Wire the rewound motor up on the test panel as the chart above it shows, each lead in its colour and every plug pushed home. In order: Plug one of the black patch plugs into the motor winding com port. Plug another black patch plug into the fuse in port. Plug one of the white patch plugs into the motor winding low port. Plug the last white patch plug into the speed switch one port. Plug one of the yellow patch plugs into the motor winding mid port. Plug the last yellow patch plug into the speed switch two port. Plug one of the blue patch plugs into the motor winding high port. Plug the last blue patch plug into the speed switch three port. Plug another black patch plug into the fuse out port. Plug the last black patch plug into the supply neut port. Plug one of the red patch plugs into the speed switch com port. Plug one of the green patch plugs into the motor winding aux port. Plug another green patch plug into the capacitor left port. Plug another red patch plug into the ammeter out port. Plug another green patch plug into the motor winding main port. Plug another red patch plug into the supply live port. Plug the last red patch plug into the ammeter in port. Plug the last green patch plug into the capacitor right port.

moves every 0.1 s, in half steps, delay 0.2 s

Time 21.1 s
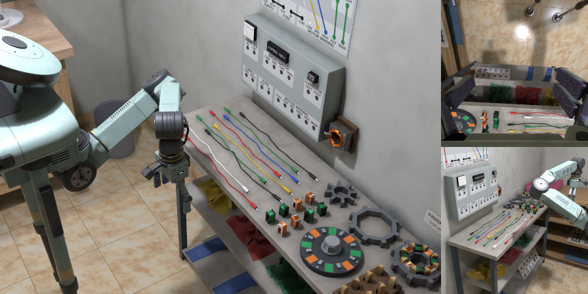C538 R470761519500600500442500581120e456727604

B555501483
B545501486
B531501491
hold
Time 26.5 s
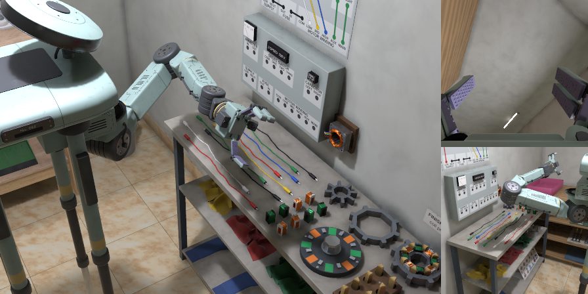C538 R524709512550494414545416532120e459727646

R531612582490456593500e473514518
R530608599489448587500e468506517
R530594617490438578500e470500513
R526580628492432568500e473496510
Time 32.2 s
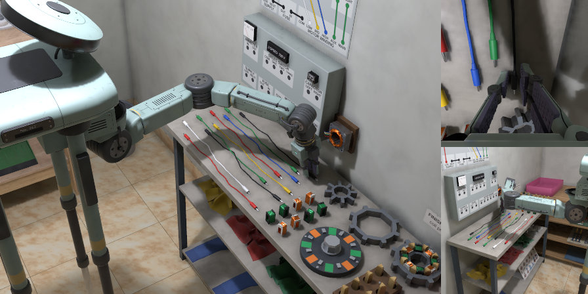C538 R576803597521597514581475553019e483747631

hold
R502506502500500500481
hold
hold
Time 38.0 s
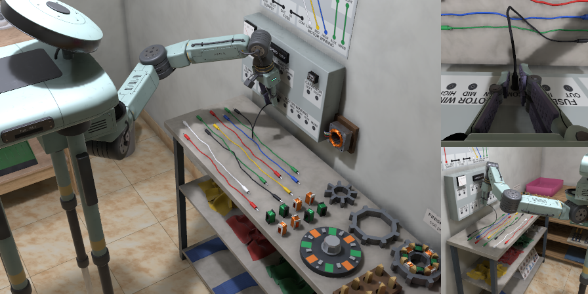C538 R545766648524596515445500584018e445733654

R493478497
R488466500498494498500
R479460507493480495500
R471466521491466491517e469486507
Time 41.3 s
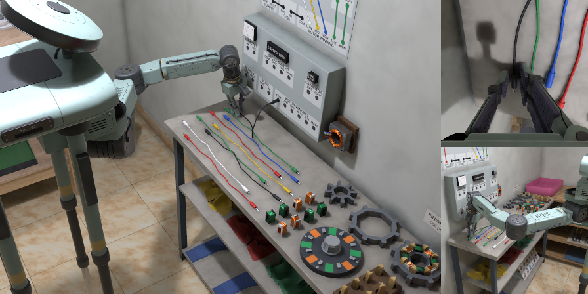C538 R518802687516598512421521442019e420755661

hold
R500504500500500498481
hold
R500504500500500500500
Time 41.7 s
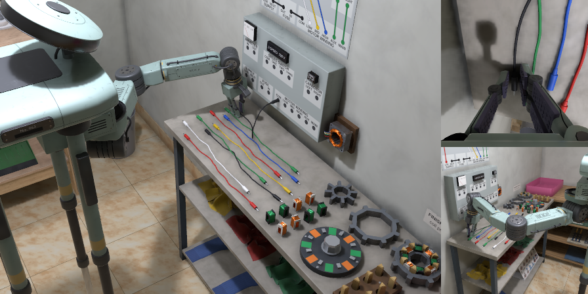C538 R518803687517598512422521442019e420757661

hold
hold
hold
hold
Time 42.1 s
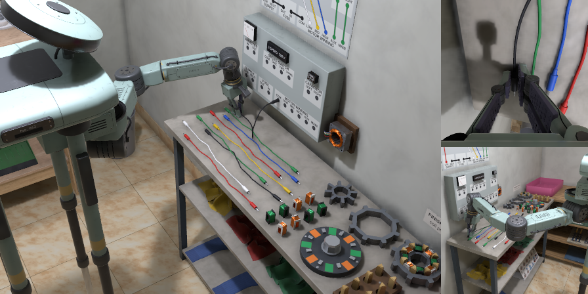C538 R518804687517598512422521442011e420757661

hold
R500486498500502500500
R499472494502506502500e496476501
R500462484503518504500
R502462475503530506500
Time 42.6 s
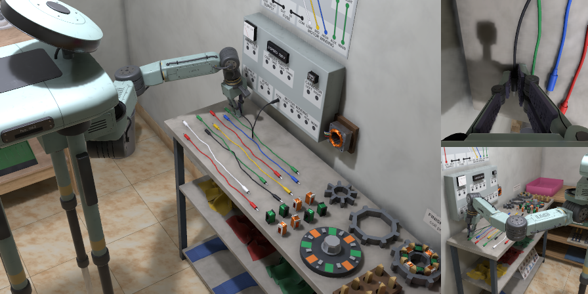C538 R518802687517598512421521442011e420755661

R509460468505542505500
R511460466507550507500
R512460462507554509500
R510460462505554509500e516470498
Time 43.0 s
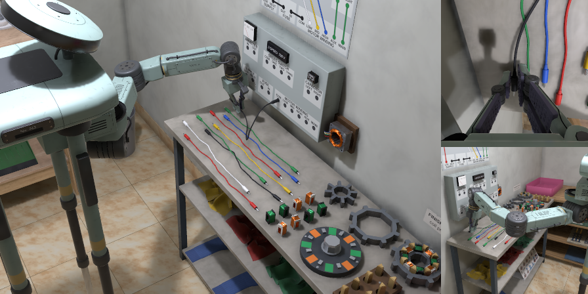C538 R518795682516598512411520458011e421751661

R513460464505554509500e518470497
R511462464505554507500e518474497
R513464464505552507500e514476496
R511464464505554507500
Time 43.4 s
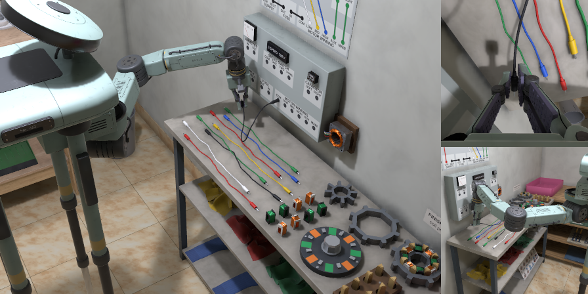C538 R521786674514598510401514501011e425745660

R512462462505554507500
R512462462505554507500
R513462466505552507500
R513462466505554507500e523474492
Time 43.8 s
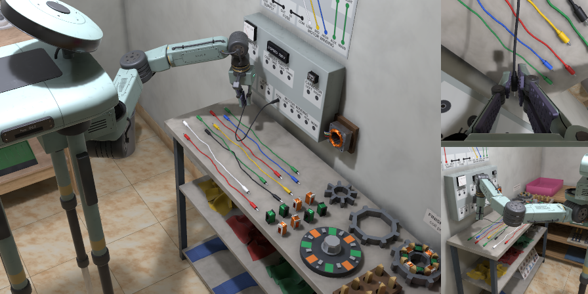C538 R524778666513599509408509539011e429740659

R513464466503552508500e525476492
R513466468503550506500e525480492
R516470473503544504500e525484492
R518476483503534504500e521482491
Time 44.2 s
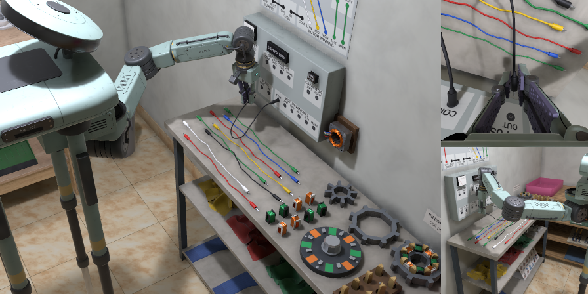C538 R526771659511599508428503570011e433736658

R519484493501522504500e527490492
R519492503500512502500e521492493
R513496506e512496496
R505500503e504500499
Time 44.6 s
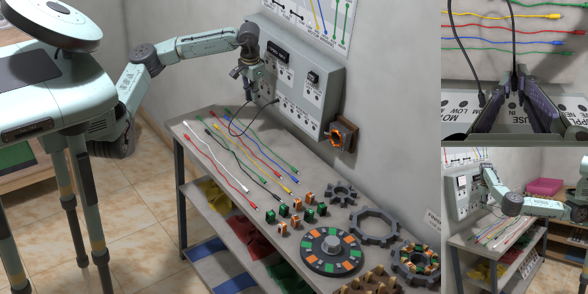C538 R529767656510599507445500583011e437734657

hold
hold
R500500500
hold
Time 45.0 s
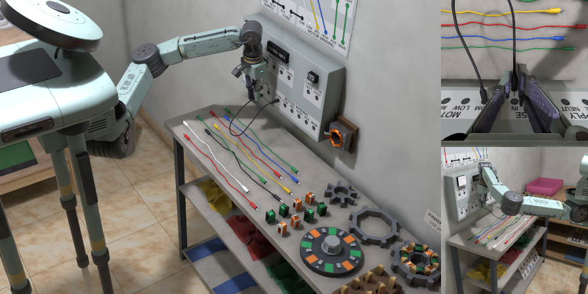C538 R531766657510599506446500584011e439733656

R502498502
R509500507
R516500512
R518502513
R518500513502502500500
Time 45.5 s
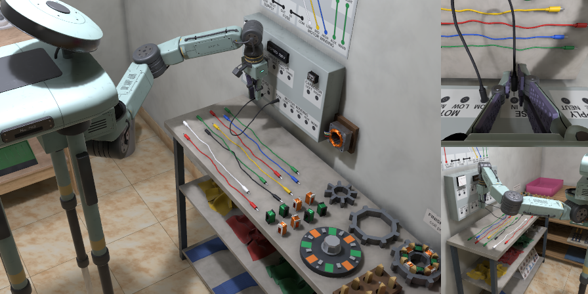C538 R532766657510599506446500584011e439733656

R514496510505502493500
R511494506508500487500
R511494504511500482500
R513494506511500482500
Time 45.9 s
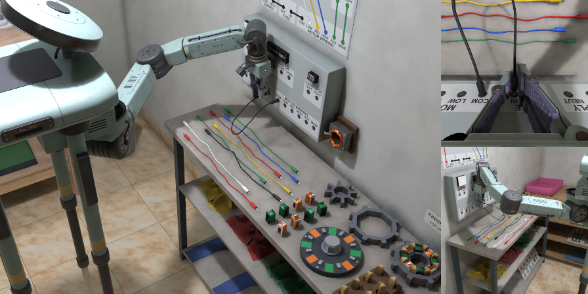C538 R535766660512599508447500585011e442734655

R518496511510500484500
R522498513506500489500
R518500511
hold
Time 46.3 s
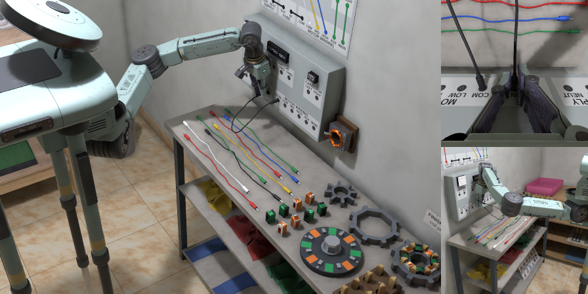C538 R537766661521597514447499585011e438735656

R505500503
R498500498e482494503
R495500497e484494502
Re492498501
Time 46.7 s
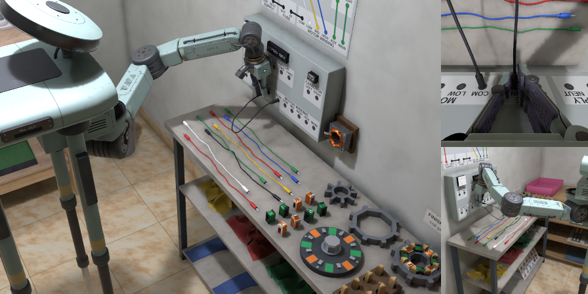C538 R538766661523596515447500585011e438735657

hold
hold
R498498498498500500510
R498498498498500500507
R498498498500500500500
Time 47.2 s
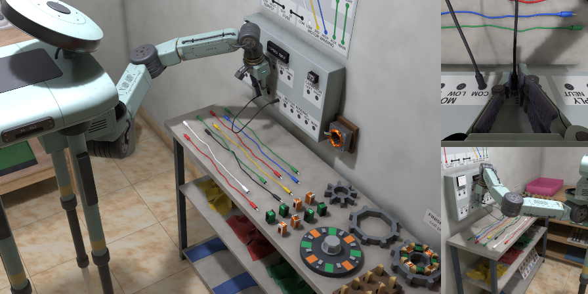C538 R538766661524596515447500585010e437734657

hold
R498492498500500500505
R493478495
R489462483502508502500
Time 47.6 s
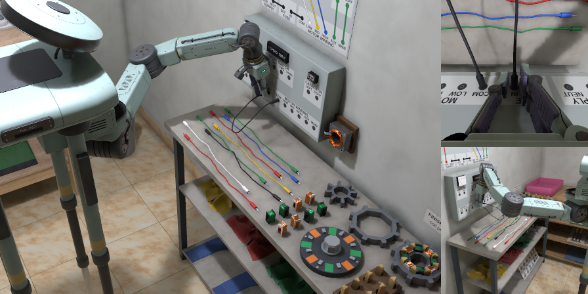C538 R537766661524596515447500585018e437734657

R485452466507520505500
R479452443509534509517
R475462419510544513500e501468492
R474478401510550515500e505474491
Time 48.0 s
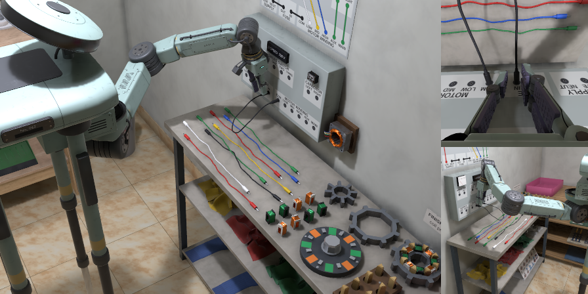C538 R535759657523596515452498588023e436731656

R475496393510552515500e509484493
R474512389508552515500e514498496
R475524391506552515500e513484492
R478540396504554515500e511478490
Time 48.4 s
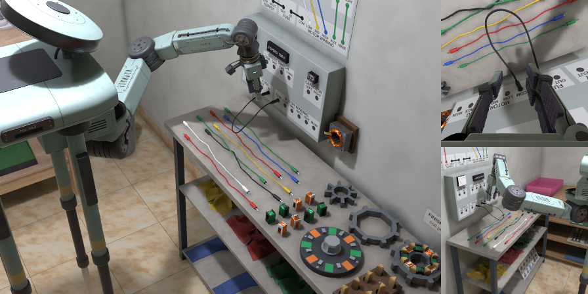C538 R530754639520597516483487598040e437726655

R481552402504554514500e519496493
R482562408502552514500e528520498
R482572412500552514500e534532499
R485578415498552512500e538538498
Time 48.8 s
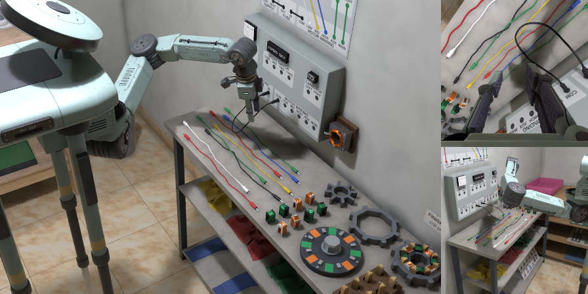C538 R525762615516598514527482595040e442725653

R485578417498552512500e542540495
R483580420498552512500e543542493
R483580420498552510500e545542489
R487568429497546509500
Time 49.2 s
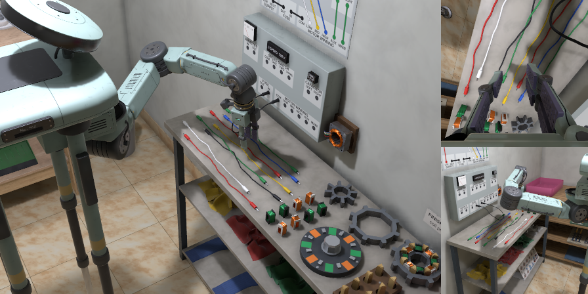C538 R522776600511599509557486581040e448731653

R489558441497538507500
R491544457499526504500
R494532473498516502500
R498520484498510502500
